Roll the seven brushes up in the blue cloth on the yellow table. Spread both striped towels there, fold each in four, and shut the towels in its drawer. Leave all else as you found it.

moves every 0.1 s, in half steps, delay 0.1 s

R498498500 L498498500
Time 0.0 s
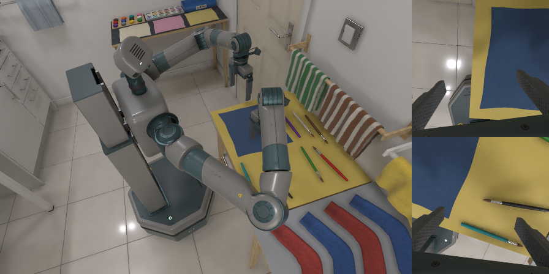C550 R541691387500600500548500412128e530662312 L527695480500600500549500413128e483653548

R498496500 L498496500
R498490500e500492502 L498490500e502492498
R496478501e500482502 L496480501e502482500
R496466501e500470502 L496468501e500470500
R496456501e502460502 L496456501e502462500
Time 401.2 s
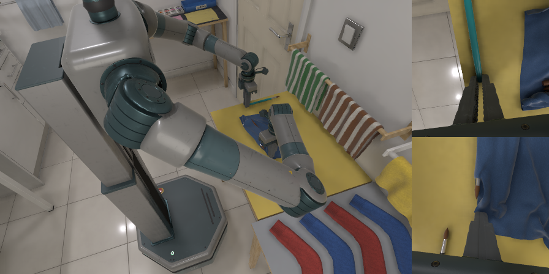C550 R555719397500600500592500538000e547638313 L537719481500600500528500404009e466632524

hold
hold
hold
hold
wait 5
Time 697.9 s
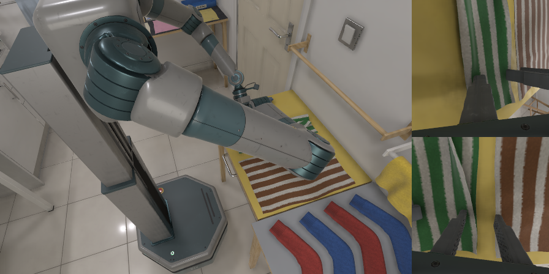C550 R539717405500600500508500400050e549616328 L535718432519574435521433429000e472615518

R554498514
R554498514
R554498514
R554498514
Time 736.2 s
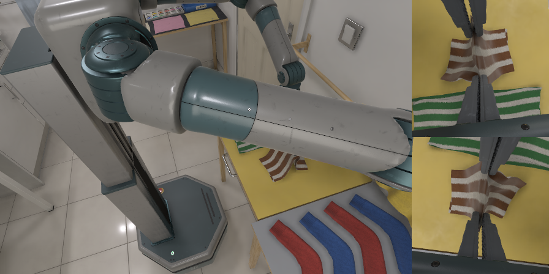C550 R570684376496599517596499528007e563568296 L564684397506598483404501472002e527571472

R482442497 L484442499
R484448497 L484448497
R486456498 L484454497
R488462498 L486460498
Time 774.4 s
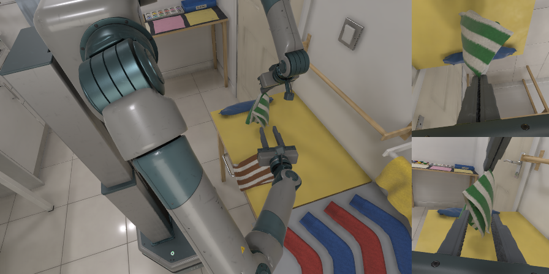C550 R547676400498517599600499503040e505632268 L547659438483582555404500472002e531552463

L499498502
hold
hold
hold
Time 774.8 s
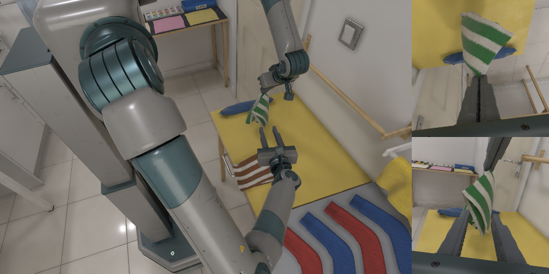C550 R547676400498517599600500503040e505632268 L547659438483582555404500472002e531552463

hold
hold
hold
hold
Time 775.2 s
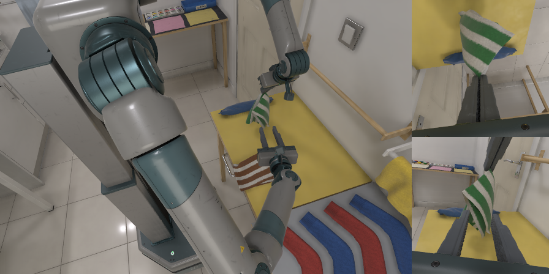C550 R547676400498517599600499503040e505632268 L547659438483582555404500472002e531552463

hold
hold
hold
hold
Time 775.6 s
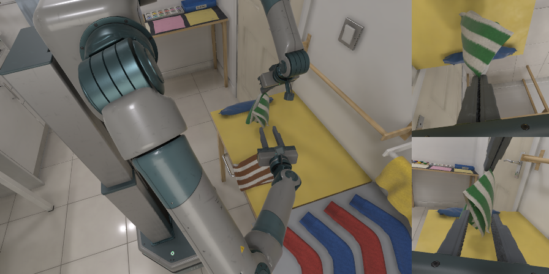C550 R547676400498517599600499503040e505632268 L547659438483582555404500472002e531552463

hold
hold
hold
hold
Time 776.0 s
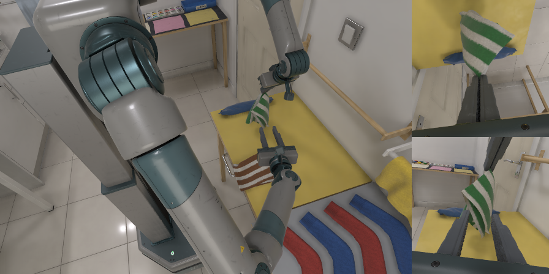C550 R547676400498517599600499503040e505632268 L547659438483582555404500472002e531552463

L496498501494500498500
L496498501489500497500
L497498503483500495500
L497498503479500494500
L497498503477500493500
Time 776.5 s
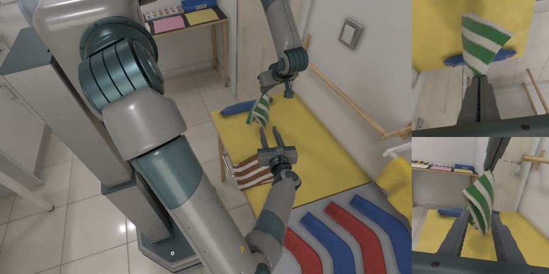C550 R547676400498517599600499503040e505632268 L547659438485584552404500472002e530551466

L498498501473500492500
L497498503471500491500
L495498503469500493500
L495498503465500492500
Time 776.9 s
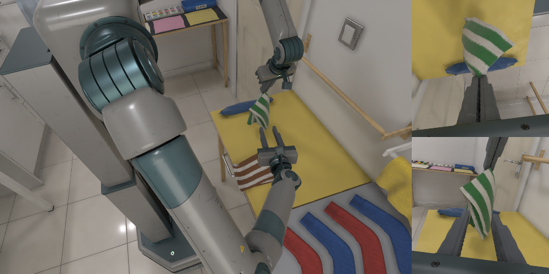C550 R547676400498517599600499503040e505632268 L547659439488591540404500472002e527549476

L497498503464500489500
L497498503462498488500
L497498503462498488500
L497498503462500488500
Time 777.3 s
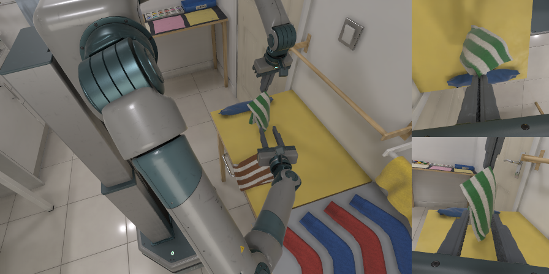C550 R547676400498517599600499503040e505632268 L547659439493597523404500472002e522549490

L497498503460500488500
L497498503460500488500
L497498503457500489500
L497498503460500488500
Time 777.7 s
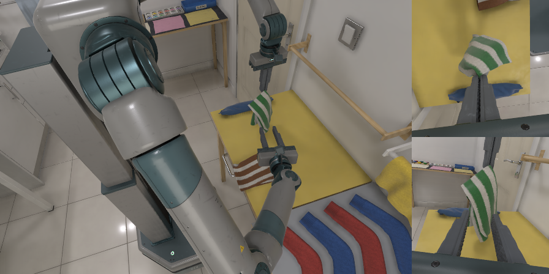C550 R547676400498517599600499503040e505632268 L547659439499600502404500471002e513551505

L496500505460500488500
L497498503460500488500e432532572
L495498503462500488500
L497498503464500489500
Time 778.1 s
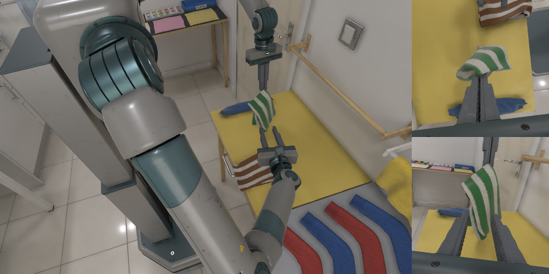C550 R547676400498517599600499503040e505632268 L547659440506598481404500472002e502556518

L498498501466500490500
L498498501467500490500
L498498501469500491500
L498498501471500491500
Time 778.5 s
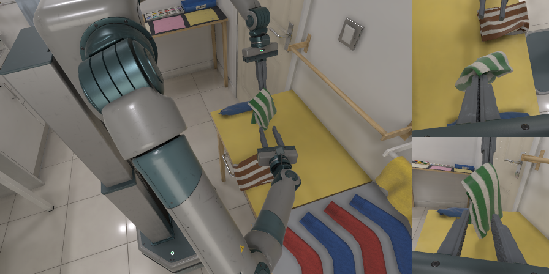C550 R547676400498517599600499503040e505632268 L547659440511592463404500472002e492561526

L498498501473500492500
L498498501477500493500
L498498501481500494500
L498498501487498496500
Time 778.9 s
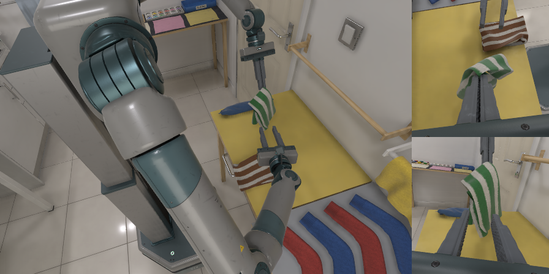C550 R547676400498517599600499503040e505632268 L546659440515585450404500472002e484567532

hold
hold
hold
hold
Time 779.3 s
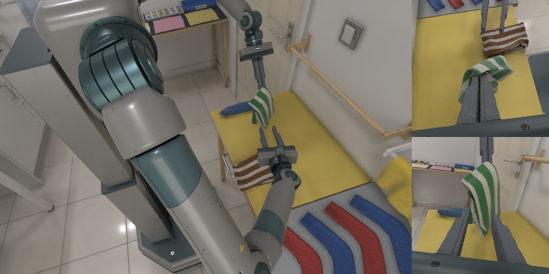C550 R547676400498517599600499503040e505632268 L546659441516582445404500471002e481569533

R498498499500500500504
R500496500 L499496498502498501500
R501494502502498501500 L498494499505494504500
R503494503504496501500 L499490498509490505500
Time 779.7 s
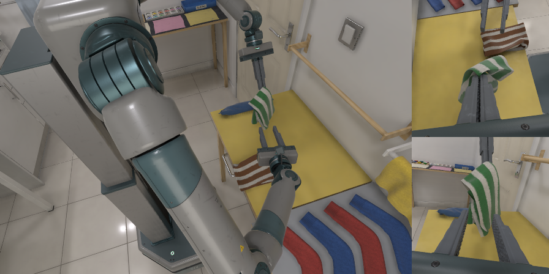C550 R547676400498517599600500503044e505632268 L546659441517582445404500471002e481569533

R505492504504494501500 L498488499510486507500
R505492504504494501500 L498488499514482508500e527468485
R508492502504494499504 L498486501516480509500e527466485
R507490504506494500500 L498484499516478509500e534466479
